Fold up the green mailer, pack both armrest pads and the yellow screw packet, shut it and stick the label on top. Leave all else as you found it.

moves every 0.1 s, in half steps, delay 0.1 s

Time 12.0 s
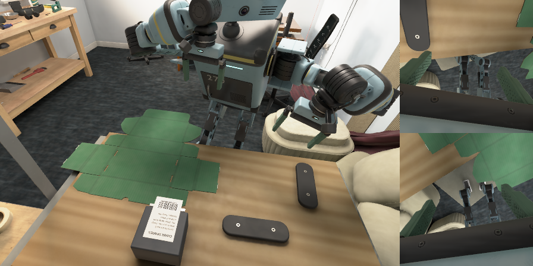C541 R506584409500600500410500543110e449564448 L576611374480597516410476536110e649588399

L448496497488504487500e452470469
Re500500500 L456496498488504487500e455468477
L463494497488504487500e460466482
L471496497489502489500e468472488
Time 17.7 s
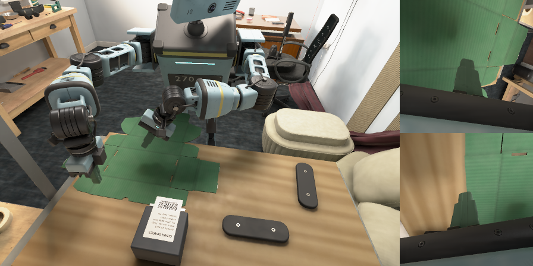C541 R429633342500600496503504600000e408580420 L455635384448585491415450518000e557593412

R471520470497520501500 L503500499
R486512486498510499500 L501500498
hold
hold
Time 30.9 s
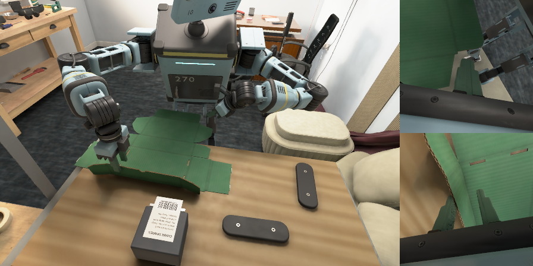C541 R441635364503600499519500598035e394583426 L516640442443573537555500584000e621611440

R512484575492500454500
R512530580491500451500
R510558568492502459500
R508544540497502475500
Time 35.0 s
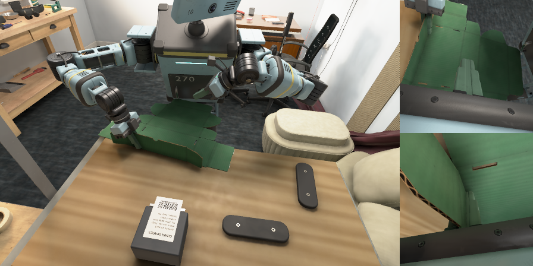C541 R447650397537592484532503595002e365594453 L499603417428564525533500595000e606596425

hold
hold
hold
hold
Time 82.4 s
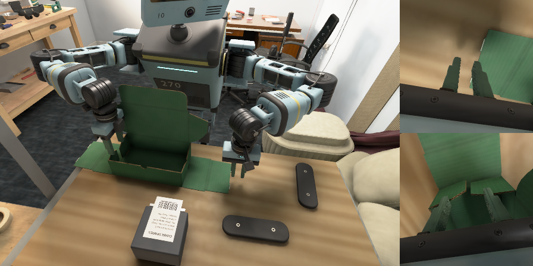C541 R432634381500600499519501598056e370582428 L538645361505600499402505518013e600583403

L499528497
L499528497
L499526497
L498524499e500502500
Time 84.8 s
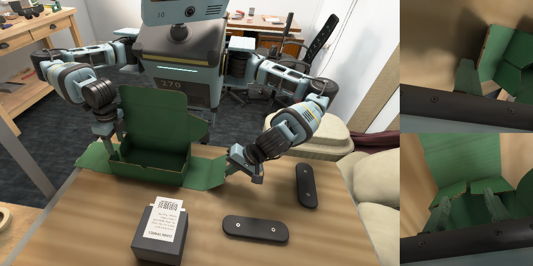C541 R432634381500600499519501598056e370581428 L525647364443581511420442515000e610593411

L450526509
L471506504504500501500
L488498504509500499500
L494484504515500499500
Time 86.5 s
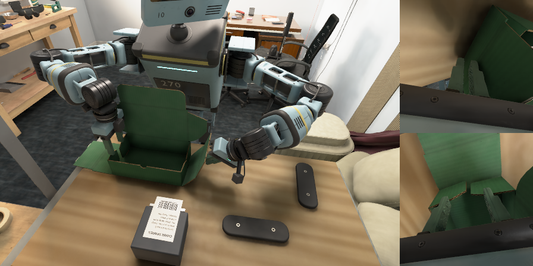C541 R432634381500600499519501598056e370582428 L510637371439572534422437495017e600593403

L439474524509504493500
L442476523508504490500
L463486514505502493500
hold
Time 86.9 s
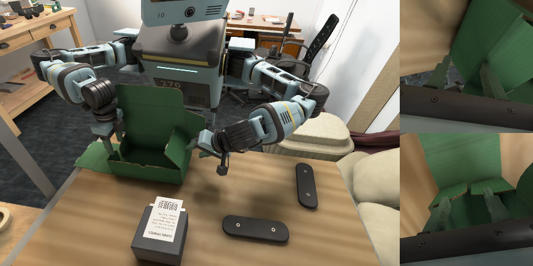C541 R432634381499600499519501598056e370581428 L499631376444573539419442491048e594590397

hold
hold
R499528502
hold
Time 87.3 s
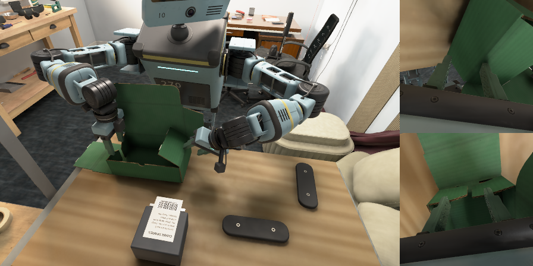C541 R432634381499600499519501598057e370582428 L498630377444573539419443491048e593589397

hold
hold
hold
L492508503
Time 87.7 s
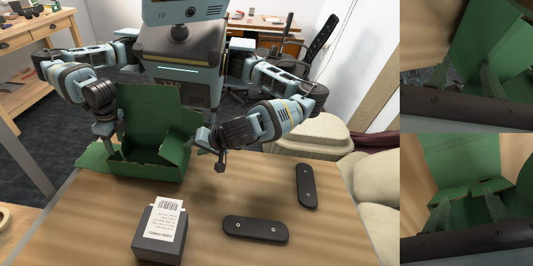C541 R432634381499600499519501598057e370582428 L498630377444573539419442491048e593589397

L497508503
L502506501
L506506500
L507504498
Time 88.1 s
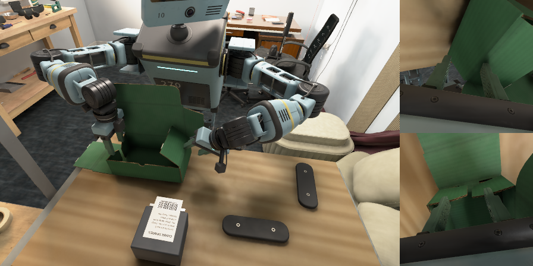C541 R432634381500600499519501598057e370582428 L499630377444573540419442491050e593589397

L508504497
Le500494500
hold
hold
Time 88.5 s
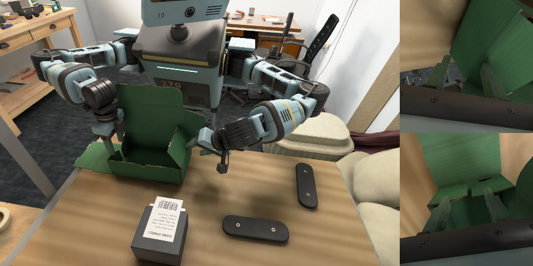C541 R432634381500600499519501598056e370582428 L501631377445573540419443492050e594589398

hold
hold
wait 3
L497492497
L494484500
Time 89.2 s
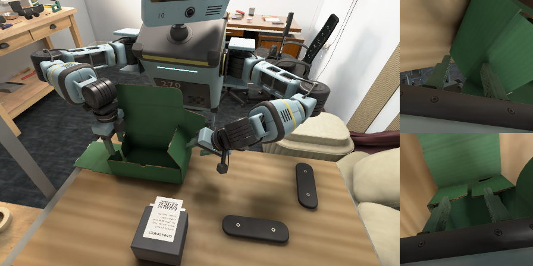C541 R432634381500600499519501598056e370582428 L501631377445573540419443492050e594589398

L483486504499502497500
L474494507500502496500
L469502508501504492500
L472510506502504488500
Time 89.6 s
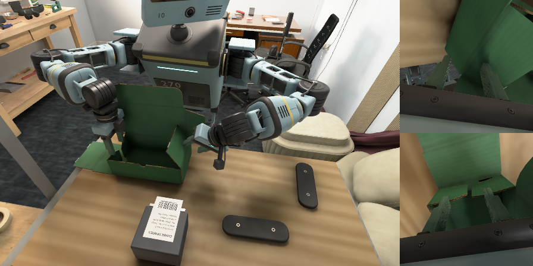C541 R432634381500600499519501598056e370582428 L498628378446574540418444493050e592587396

L476516506501506485500
L483518504499506485500
L489514502500504489500
hold
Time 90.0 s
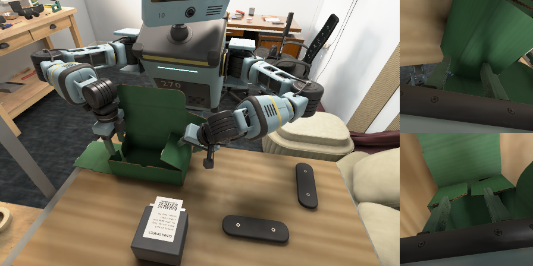C541 R433634381500600499518501598056e370582428 L494630379455579542412452496050e585586393

hold
hold
L490510498500504494500
L485518499501508485500
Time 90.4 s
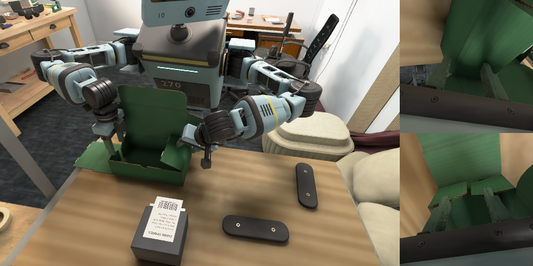C541 R433634381501600499518501598056e370582428 L493631379457579543411454496050e584586392

L481528504499514470500e436478476
L485536507496520454500e412466473
L491542507494522448500
L495548509494522453500
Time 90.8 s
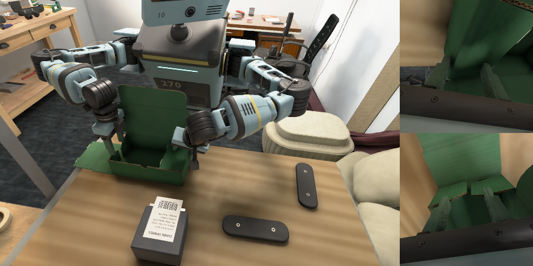C541 R433634381500600499518501598056e370581428 L491635380479587545404474506050e571581387

L497552507498520461500
L500548506501516470500
L499532502500508483500
hold
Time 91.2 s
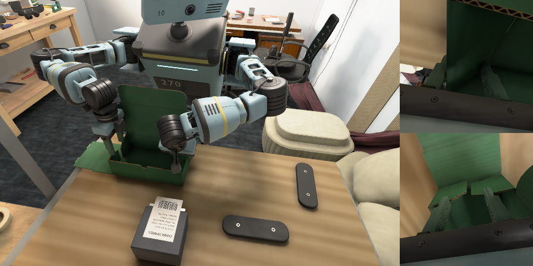C541 R433634381500600499518501598056e370581428 L491643381513589543402504520052e554580384

hold
hold
R495520502502500501512 L513510501502502501490
R495516502 L528510500502502501490
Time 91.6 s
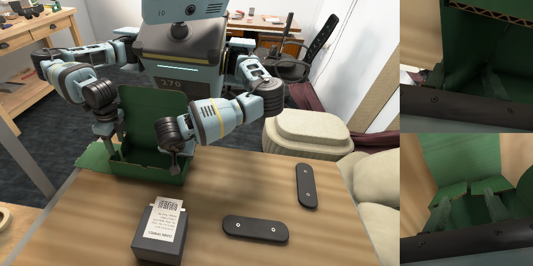C541 R433634381500600499518501598056e370581428 L492645381515589543402506521051e553581384

R494516504 L524506499501498503460
R498520506504500501500 L509500499502496505500
L505498498501498503500
hold
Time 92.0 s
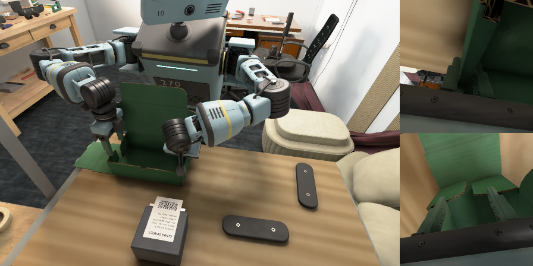C541 R432634381500600499519501598067e370581429 L495645381510589545402502519017e559582385

hold
hold
L496510499
L496520499499502497497
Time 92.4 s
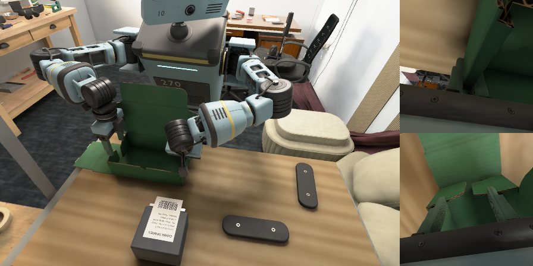C541 R432634381500600499519501598067e370581429 L496645381510589545402502519011e560582385

L496526500499502497505
L496534500499502497500
L497538501
L497538501501504498500
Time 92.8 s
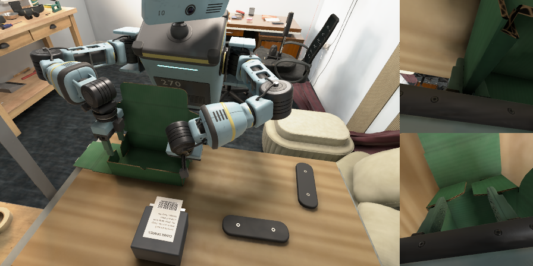C541 R432634381500600499519501598067e370581428 L496648381508590543402501518010e560583385

L497538503
L496538505507502498500
L497532507
L497532507
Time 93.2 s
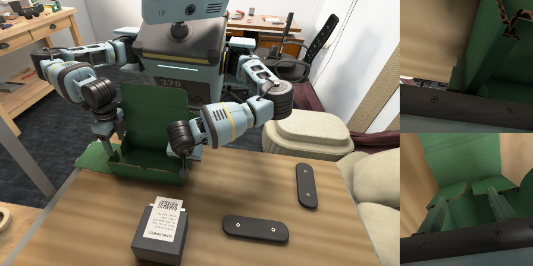C541 R432634381500600499519501598067e370581428 L496649380508591540402501519010e561583385

hold
hold
hold
R499492513502494501460 L497526507513500499500
R497466520502490501460 L497522507
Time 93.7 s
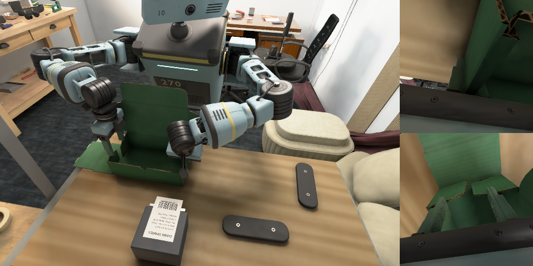C541 R432634381500600499519501598067e370581428 L496649380508592539402501519009e561583385

R477444510501480498460 L497520507
R457440501502468494460
R443458498503456493461
R436476499504444491500
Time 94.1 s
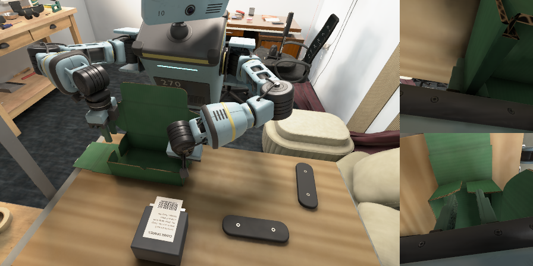C541 R428623384502600500504500600024e367577432 L496649380508592539402500518009e561583385

R435484501504438489500
R435488501504436491500
R437500502502436494500e477508526
R439516502501436498500e480506524
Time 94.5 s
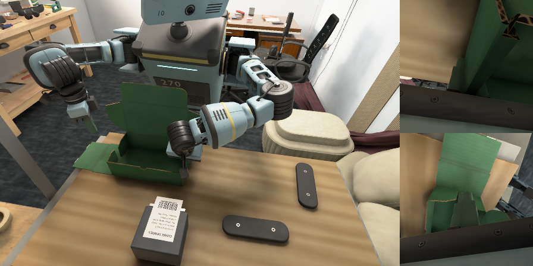C541 R414619385508600505460499592000e360579439 L496649380507592540402500518009e562583385

R441534503497436503500
R440548505495436507500
R442556506495436509500
R443554504495438509500
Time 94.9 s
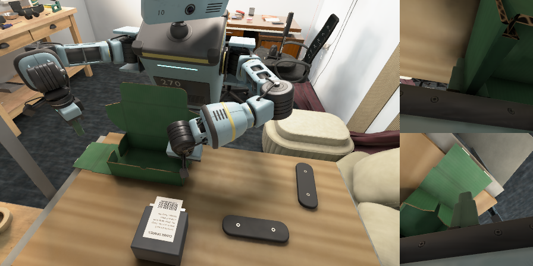C541 R401625386504600506422499562000e355582445 L496649380507592540402500518009e561583385

R442554506495438509500
R447556505495440509500
R467564502496462505500
R490572498
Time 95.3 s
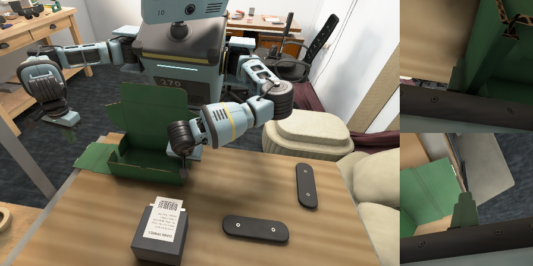C541 R388636387496600501402496521000e350587452 L496649380507592540402500518009e562583385

R499568497e500518500
R499552497
R499536497
R499528497
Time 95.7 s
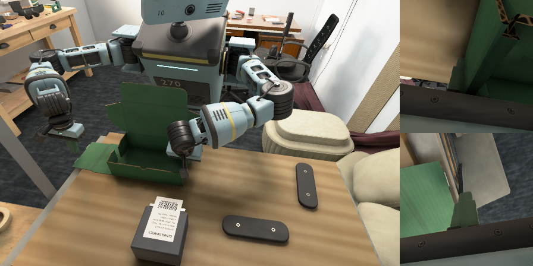C541 R387650388495600501401495515000e350592453 L496649380507592540402500518009e562583385

R499516497
hold
hold
hold
hold
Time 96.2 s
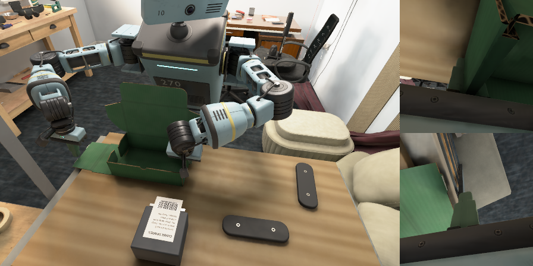C541 R387653388495600500401495515000e350593453 L496649380507592540402500518009e562583385

R500502496
R498504495
hold
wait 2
R512498496
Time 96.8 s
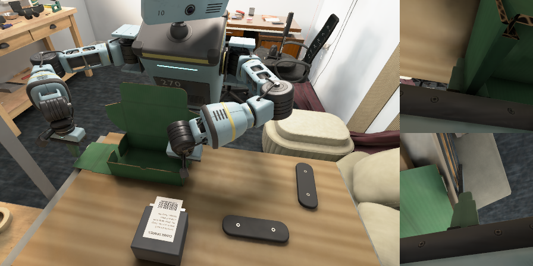C541 R387654387495600500401495515000e350593453 L496649380507592540402500518009e562583385

R524496494
R524498492
R517500494
R510496495500500496500
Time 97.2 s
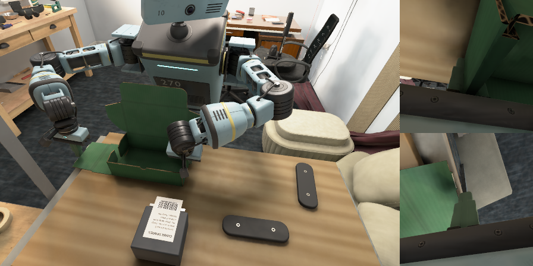C541 R391653387495600500401495515000e351593451 L496649380507592540402500518009e561583385

R510488495499498487500
R510480495498498478500
R510478495495500473500
R510478495494500466500
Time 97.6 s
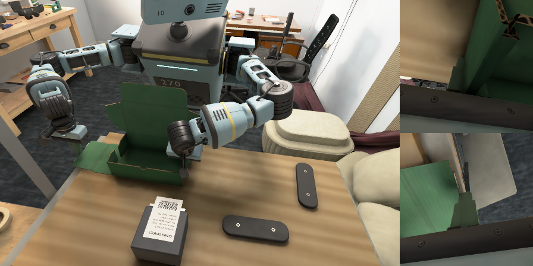C541 R392650387503600500401503515000e350593453 L496649380507592540402500518009e562583385

R513480494494498459500
R517482494493500457500
R522486493493500457500
R528500494493500457500
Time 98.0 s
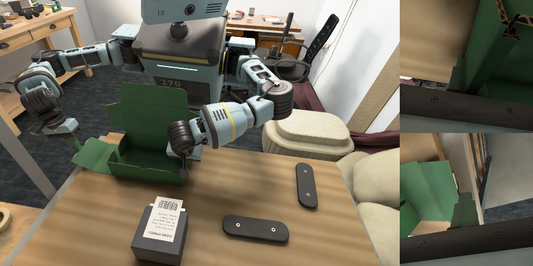C541 R393645386530595495406530515000e347595460 L496649380507592540402500518009e562583385

R538516491492500459500
R542524490494500466500
R544522491497500473500e503516499
R540518492499498485500
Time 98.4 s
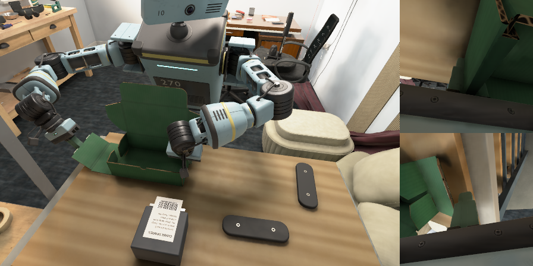C541 R401647385556583491418556512000e346600463 L496649380507592540402500518009e562583385

R535512492
R526508495503500499500
R513500499509500499500
R507486503514500497500
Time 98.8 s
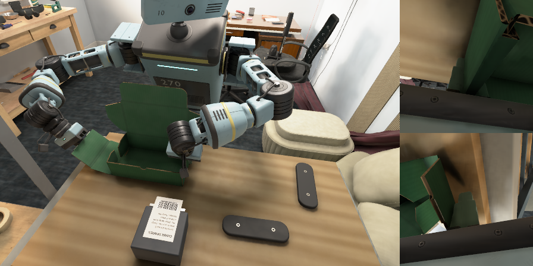C541 R408649384561579492422562512000e347601461 L496649380507592540402500518009e562583385

R509472504519500494500
R515462501520502493500
R519460501520502493500
R525460501518500492500
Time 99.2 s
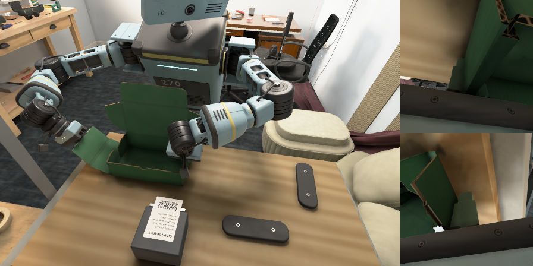C541 R411643385564577501425563520000e349600457 L496649380507592540402500517009e562583385

R526464499515500493500
R518480498510500495500
hold
hold
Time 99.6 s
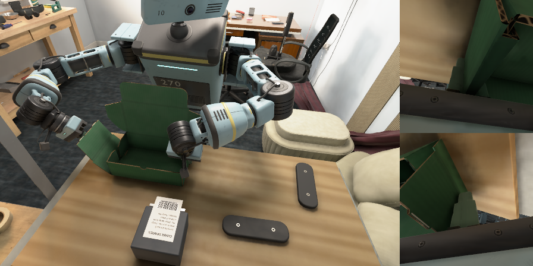C541 R416636386568573509428563527000e351599453 L496649380507592540402500517009e562583385

hold
hold
R506500507506500500540
R517496513511500498540
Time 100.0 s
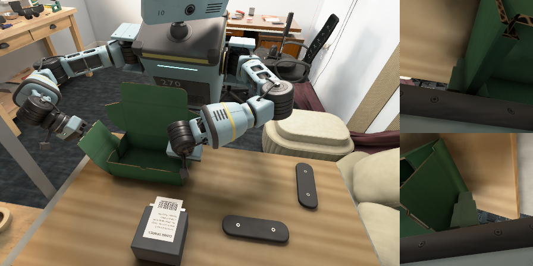C541 R416636386568573509428564528000e351599453 L496649380507592540402500517009e562583385

R537488510511500498540e508494484
R556478504511500500530e514490473
R566474502511498504500e521484463
R559478501510496506500
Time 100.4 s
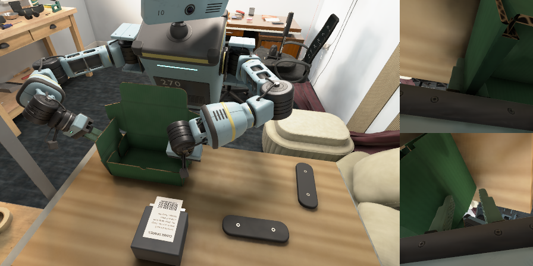C541 R423633388568572515428561533049e352598449 L496649380507592540402500518009e562583385

R536488501507496505500
R515496499
hold
hold
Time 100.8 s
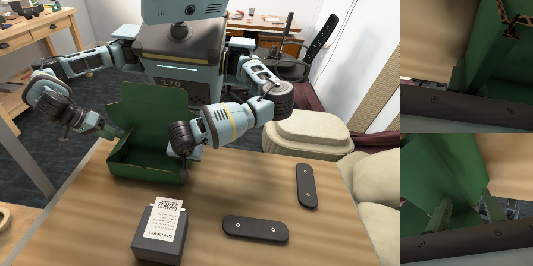C541 R431630389565573520425557535050e356595444 L496649380507592540402500518009e562584385

R523508491506494517500
R542514486514488537500
R540524490516480549500
R522538498514476553500e577466427
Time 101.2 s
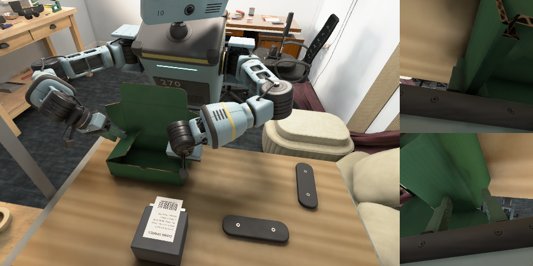C541 R436631388554580526417545534050e362593436 L496649380507592540402500518009e562584385

R507544503513476550500
R502550505513478545500
R499552504511482538500
R497546503510486530500
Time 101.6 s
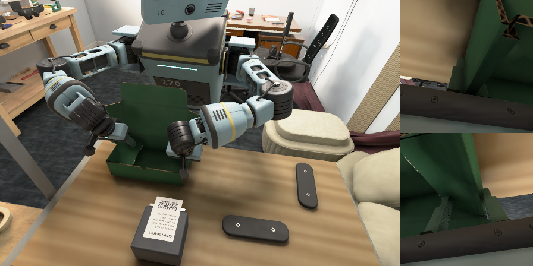C541 R439638389517590541403509521050e377587423 L496649380508592540402500518009e561583385

R495532502504492517500
hold
hold
hold
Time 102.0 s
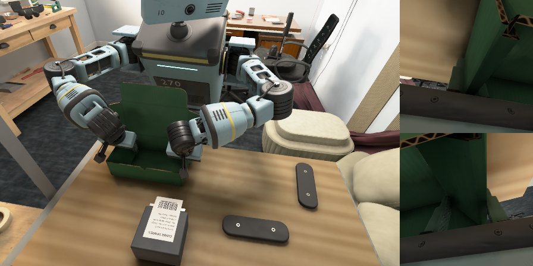C541 R438644389501589545401494514051e383588419 L496649380507591540402500518009e561583385

R481508504503500499490
R469508509503500499490
R472504506501502498462
R487500499498502495500
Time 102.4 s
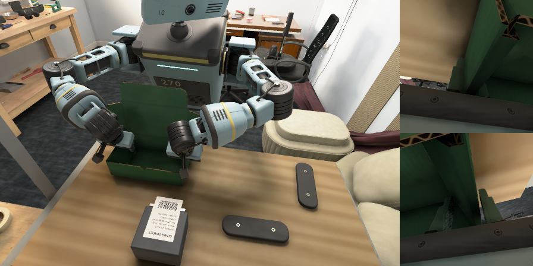C541 R435645391501589546401494514041e381589421 L496649380507591540402500518009e561583385

R499502497500500500500 L501502498500500500500
hold
hold
hold
